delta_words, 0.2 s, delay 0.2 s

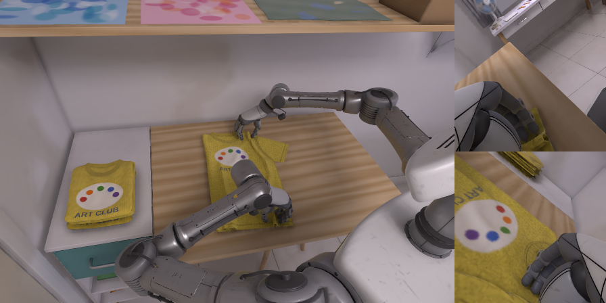R 139 760 891, -2 100 4, -99 -1 -14, 33, tips 14 22 134, 25 72 135, 6 71 135, -11 71 131. L 208 760 481, 2 100 -1, -99 2 -14, 32, tips 15 -26 133, 25 -73 135, 6 -74 135, -11 -69 132. Base. Camera 1557, 5 69 72, 100 -7 0

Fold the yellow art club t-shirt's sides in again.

R left 7 down 3 near 1 tipaway 0 close 14t501508500i500494501m500492500r500492500 L left 6 down 1 tipaway 0 close 10t500496501i500507500m500506500r500510499 B500500500
